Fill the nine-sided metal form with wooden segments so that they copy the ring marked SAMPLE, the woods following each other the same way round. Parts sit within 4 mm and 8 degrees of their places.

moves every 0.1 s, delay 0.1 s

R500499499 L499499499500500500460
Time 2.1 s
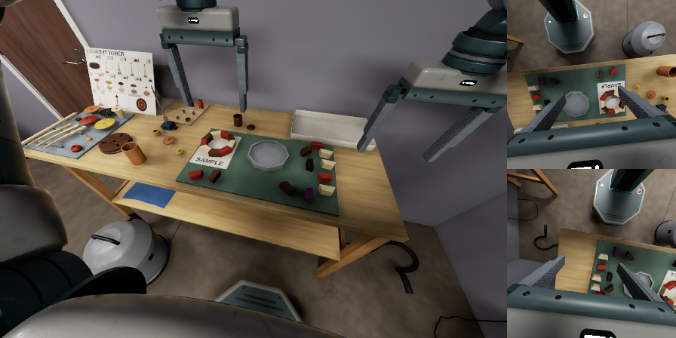C549 R577567318500600500402500522128e645515270 L476553346500600500402500522128e394501329

L497507499500501500460
L492519500500502500460
R499499499 L486538502500504500460
L480556504500506500460e477533505
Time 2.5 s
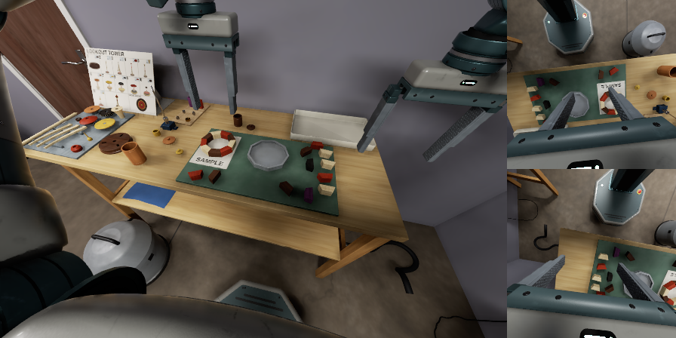C549 R577567319500600500402500522128e645515270 L475556346500600500403500523068e393502329

L476572504500508500486e475541506
L475583504500509500500e475547506
L478588502500510500500e477549506
L481591502500510500500e481552507
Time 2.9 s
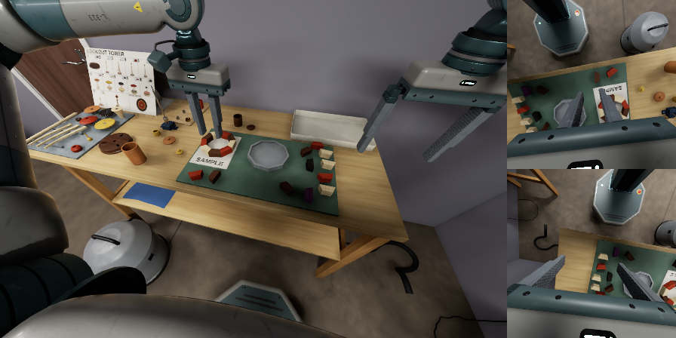C549 R577567319500600500402500522128e645515270 L468579348500600500405500531039e386514331

L484588501500509500500e484549506
L487583501500509500500e488545506
L491570500501508500500
L494555499501506500500
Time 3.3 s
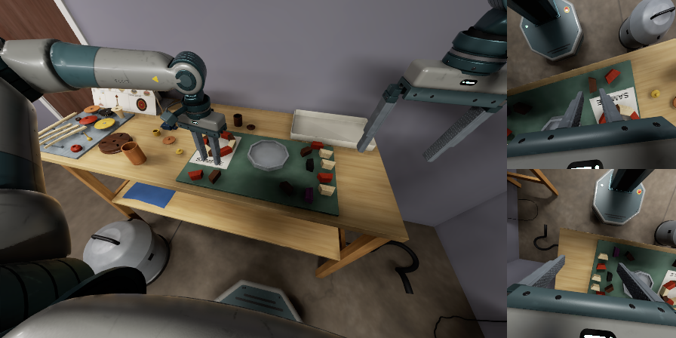C549 R577567319500600500402500522128e645515270 L463606349500600499408500540039e381529333

L497536498
hold
L500507499500501499500
hold
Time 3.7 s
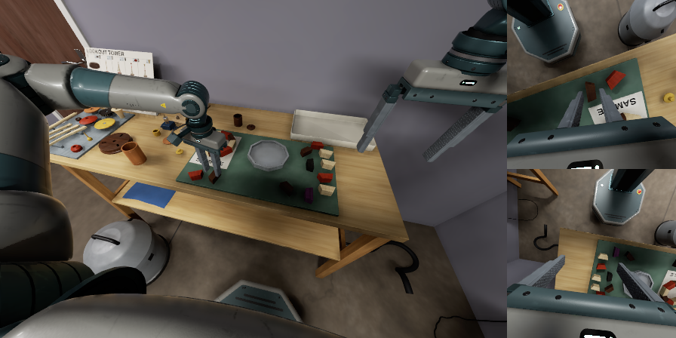C549 R577567318500600500402500522128e645515270 L462618349500600500410500544039e380537334

hold
L500499499500500500500
hold
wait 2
L500498498
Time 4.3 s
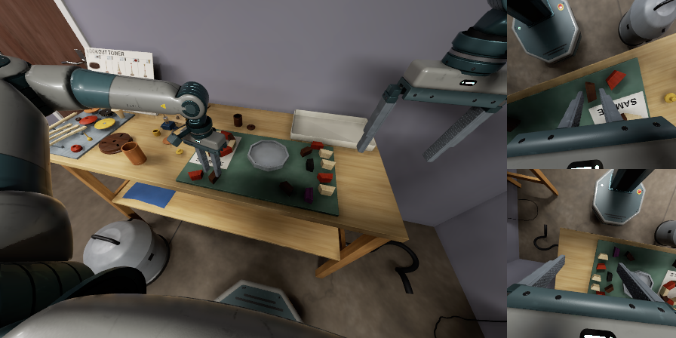C549 R577567319500600500402500522128e645515270 L462618349500600500410500544039e380537334

hold
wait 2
L500500499
L500507500
L500514500
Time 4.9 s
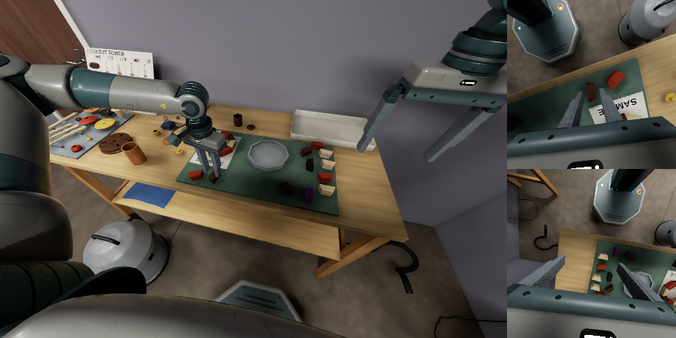C549 R577567319500600500402500522128e645515270 L462618349500600500410500544039e380537334

L500517500
L500514500
L500508500
L500503499501500500461
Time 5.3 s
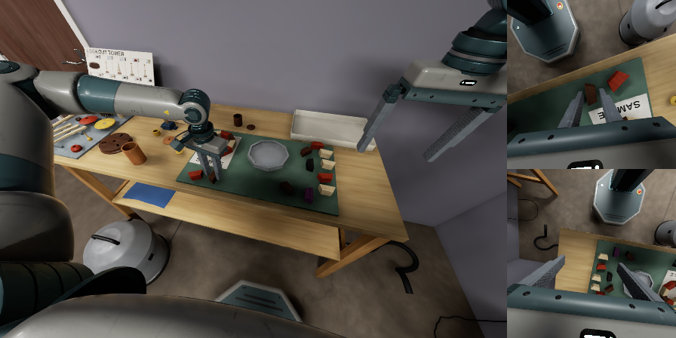C549 R577567319500600500402500522128e645515270 L462623349500600500410500544039e380540335

L500501499
hold
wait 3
L500490499
L500480500500499500500
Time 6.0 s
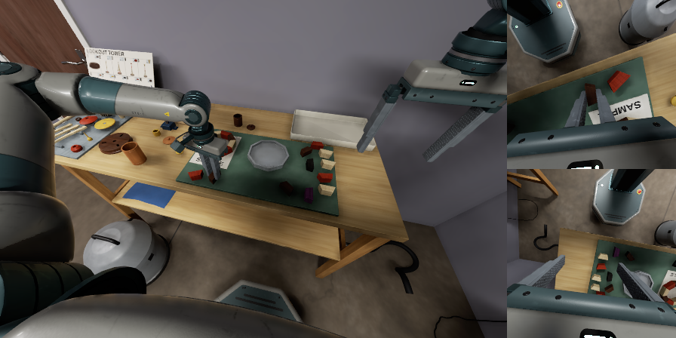C549 R577567319500600500402500522128e645515270 L462624349500600500410500544023e380540335

L504471503500495500500e504483500
L510468507500489500500
L520471516500478500500
L531477526500467500500
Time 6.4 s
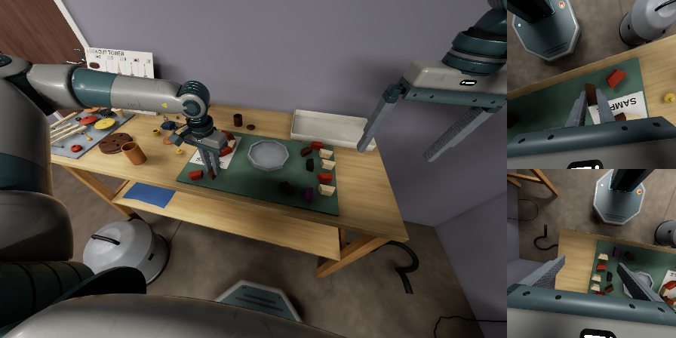C549 R577567318500600500402500522128e645515270 L463617350500600500408500540023e381536335

L541486535500456500500
L549493541500449500500e552489526
L552497544501444500500
L554498545501442500500
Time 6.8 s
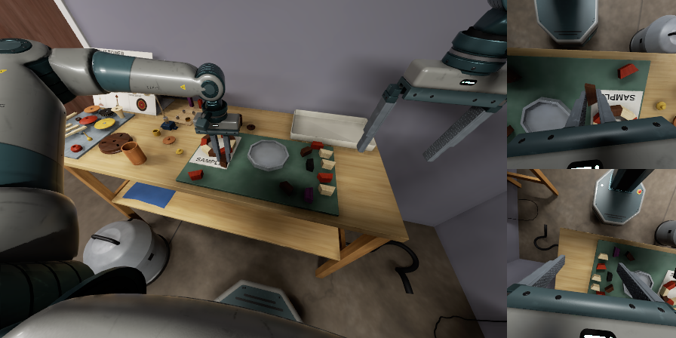C549 R577567319500600500402500522128e645515270 L474611360500600499400500500023e393532341

L554498546502441500500
L554499546502441499500
L554500546502441499500e565500517
L554500545502442499500e567501514
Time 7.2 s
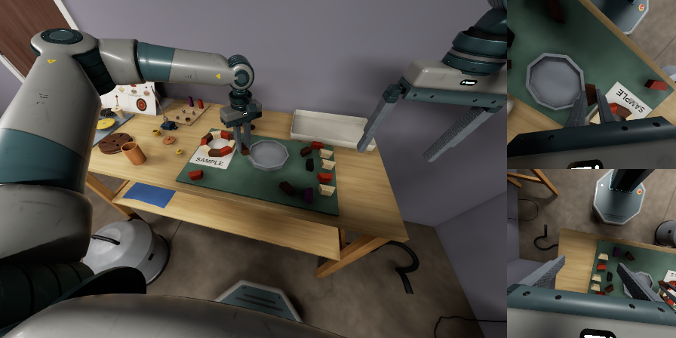C549 R577567318500600500402500522128e645515270 L489611372499600499415499448023e412530348

L551501543501445500500e567503511
L547503539501450500500e563507508
L537506532502459500500e552507505
L527507524502469499500
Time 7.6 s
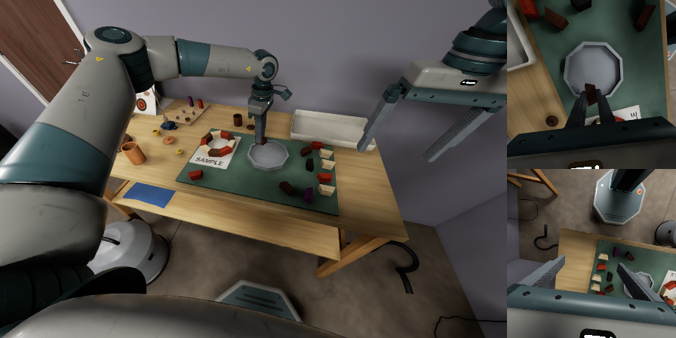C549 R577567318500600500402500522128e645515270 L508611388499600499468499405023e432531351

L515506514502481499500
hold
hold
hold
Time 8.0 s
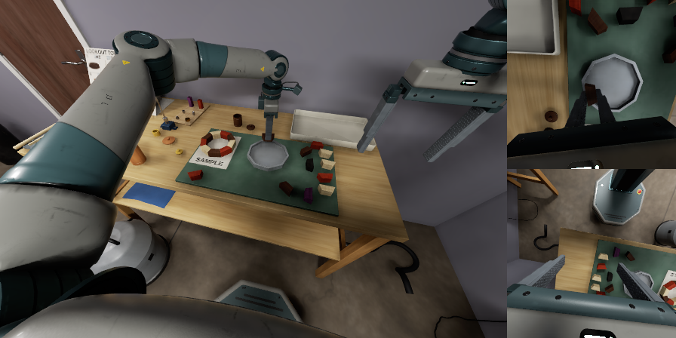C549 R577567318500600500402500522128e645515270 L515614394500600500495500400023e441532352

L499499500
hold
hold
L499506498
L498513498
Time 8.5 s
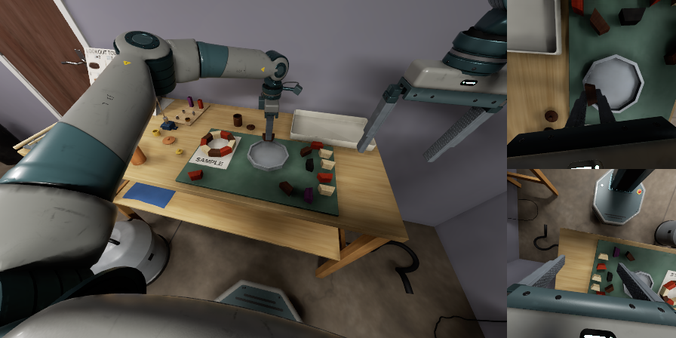C549 R577567318500600500402500522128e645515270 L515614394500600500495500400023e441532352

L498519498499500500500
L498519500
L499516501
L499512502
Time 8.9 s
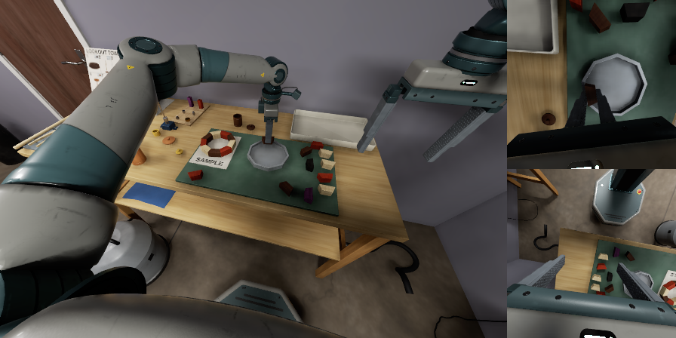C549 R577567318500600500402500522128e645515270 L515619394500600500495500400023e442535353

hold
hold
L499500500501500500500
hold
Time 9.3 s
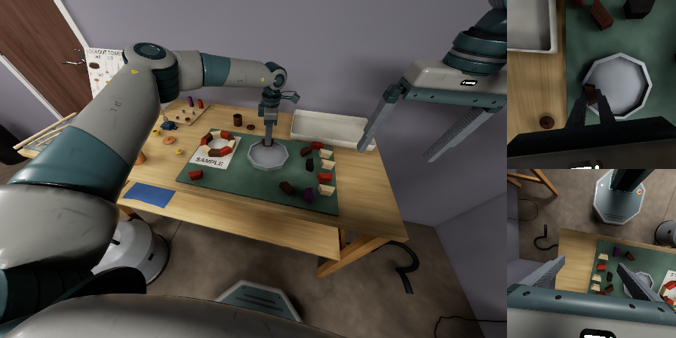C549 R577567318500600500402500522128e645515270 L515622394500600499495499400023e442537353

hold
hold
L499500500500500500516
hold
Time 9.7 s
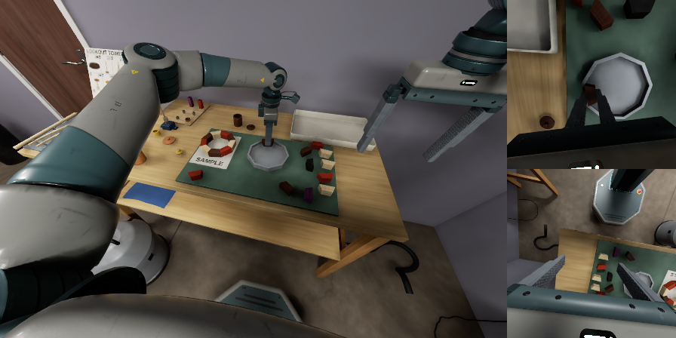C549 R577567318500600500402500522128e645515270 L515622395500600500495500400023e442537353

hold
hold
L499494498
L499485498
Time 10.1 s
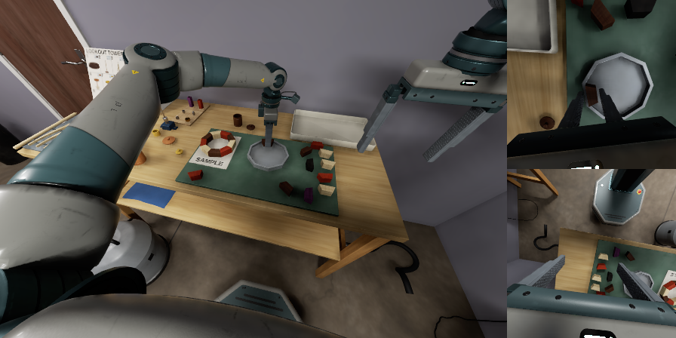C549 R577567318500600500402500522128e645515270 L515622395500600500495500400039e442537353

L496480496
L491479493500499500500
L479482486500497500500
L465487478500495500500
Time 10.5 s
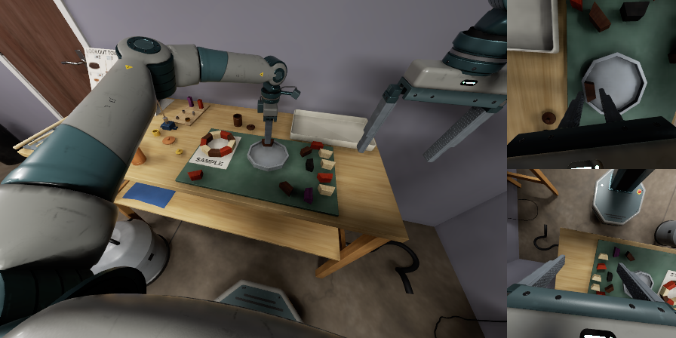C549 R577567318500600500402500522128e645515270 L514617393500600500495500400039e441535352

L450491469500494500500
L438495461500492500500
L431497456499492500500
L428498453499491500500e425489479
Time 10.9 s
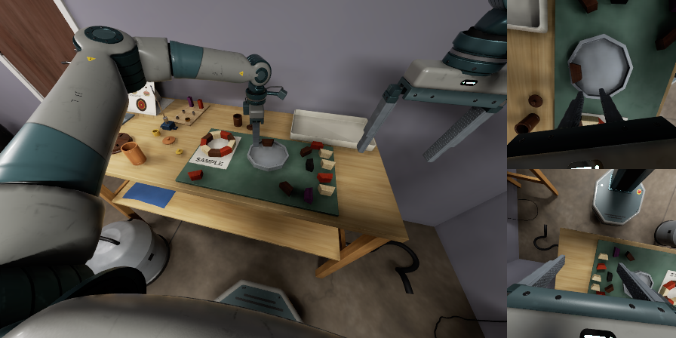C549 R577567318499600500402499522128e645515270 L499614385500600501502501400039e425530351

L427499452499491501500
L427500452499491501500
L426500452499491501500
L426500451499490500500
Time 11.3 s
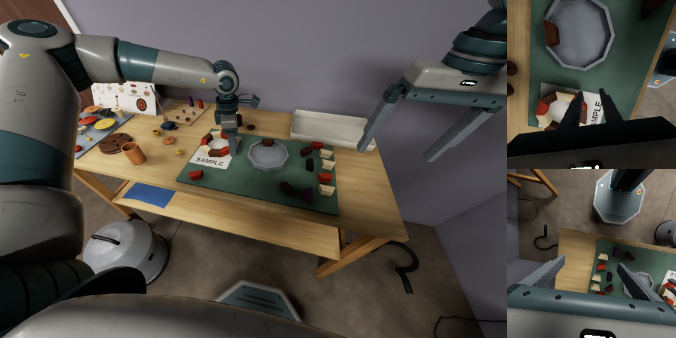C549 R577567318499600500402499522128e645515270 L477614371500600501512501401039e401527344

L428501453499491500500
L433505456499491500500e437508458
L443508462499493501500e449510463
L456512470499494501500
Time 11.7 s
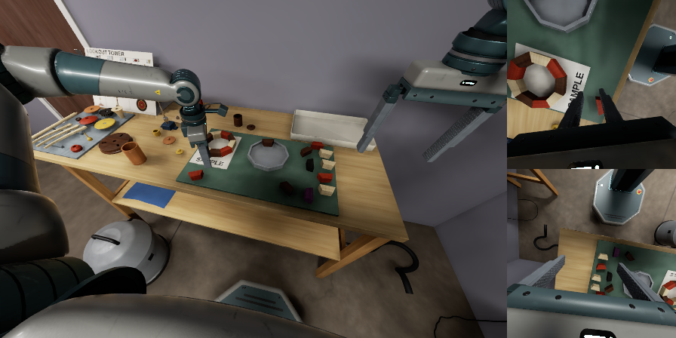C549 R577567318500600500402500522128e646515270 L457614358500600501520501402039e378529331

L470511479
hold
L493504494
L498501498
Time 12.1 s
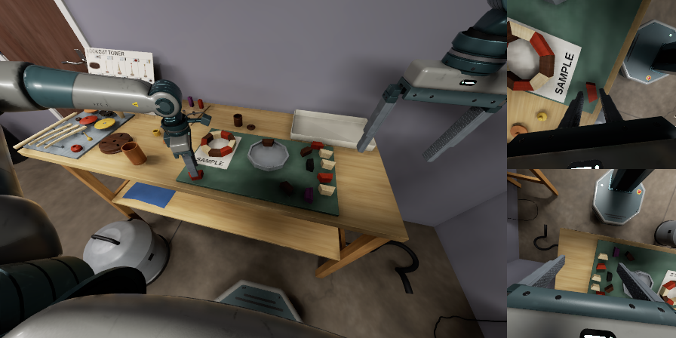C549 R577567319500600500402500522128e646515270 L445618351500600500525500403039e367532323

hold
hold
L500507499
L500514499500499500500
L500517498
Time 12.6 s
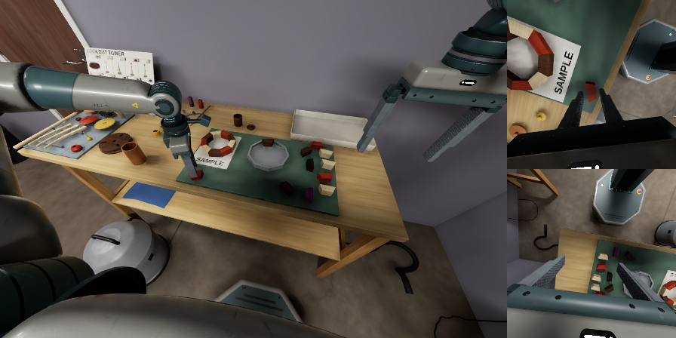C549 R577567319500600500402500522128e645515270 L445618351499600500525500403039e367532323

L500514498
L500508499
L500503499500500499461
hold
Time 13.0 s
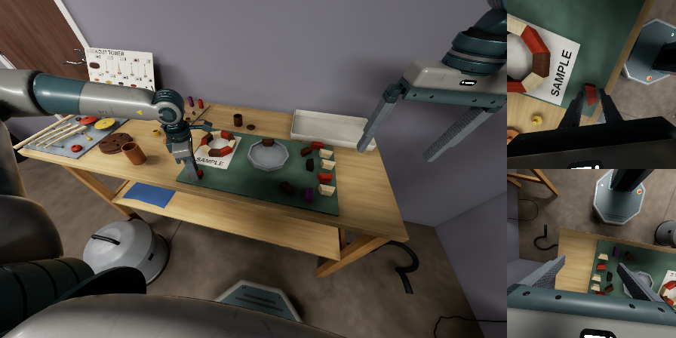C549 R577567319500600500402500522128e645515270 L445624350499600500526500404039e367535323

hold
hold
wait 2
L500490499
L501480500
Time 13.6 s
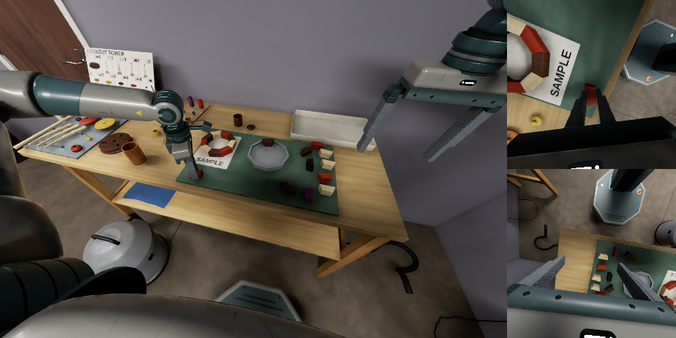C549 R577567319500600500402500522128e645515270 L445624350500600500526500404023e367535323

L506470503501499500500
L513467508500498501500e514480508
L528470517500495501500e528478520
L542477527500493501500e544478531
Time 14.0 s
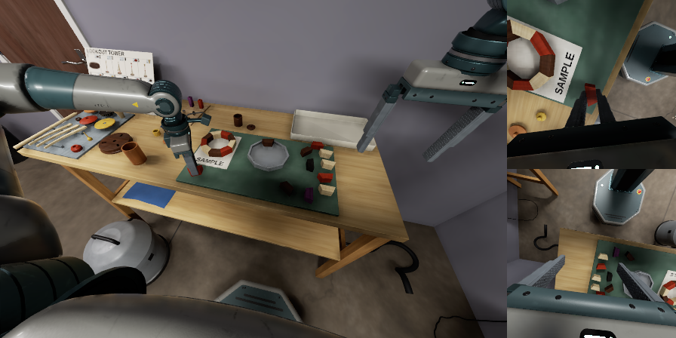C549 R577567319500600500402500522128e646515270 L446617351500600500527500404023e368532323

L557485537500490500500e558483540
L566493544501488500500e569487544
L571497547501487500500
L573498548501487500500
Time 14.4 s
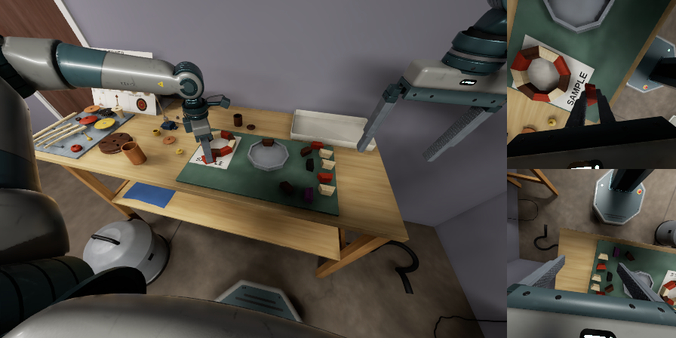C549 R577567319500600500402500522128e645515270 L461611361499600499536499407023e383526334

L574499548502487499500
L574500548502486499500
L570502546502487499500
L564503542502488500500e575508520
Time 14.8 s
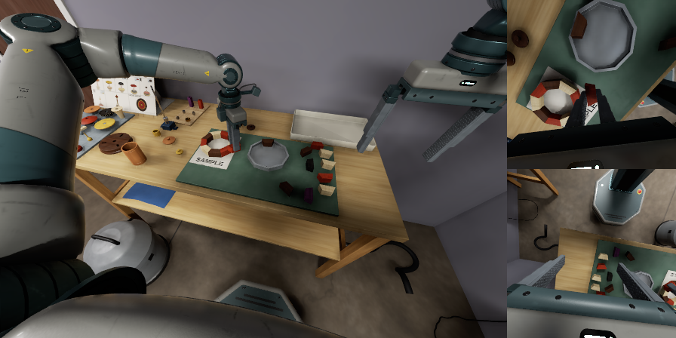C549 R577567318500600500402500522128e645515270 L484611376499600499549500413023e407525345

L551506533501491500500e562510514
L538507525502493500500e547509509
L522507515
hold
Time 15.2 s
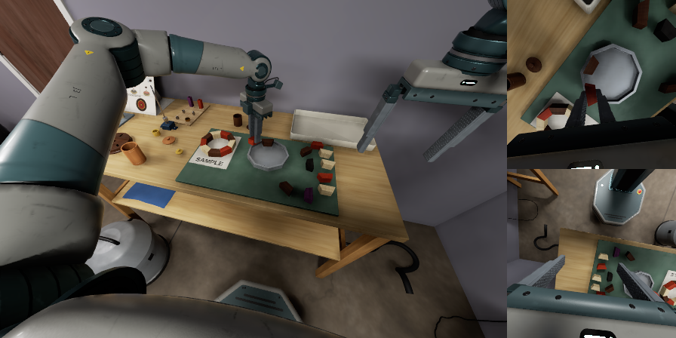C549 R577567318500600500402500522128e645515270 L502612388499600499558500419023e428527350

hold
hold
hold
hold
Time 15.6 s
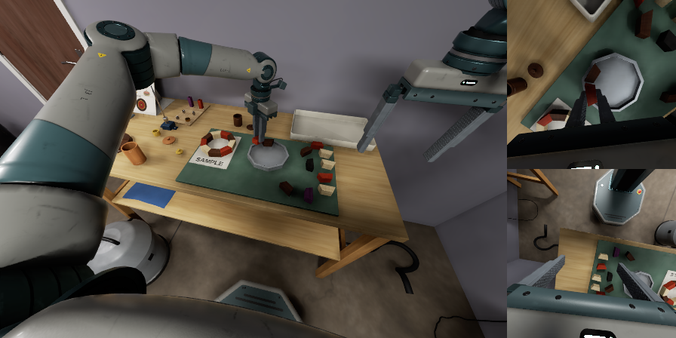C549 R577567318500600500402500522128e645515270 L505614390499600501560501420023e431528351

hold
hold
L498499499
L497499499
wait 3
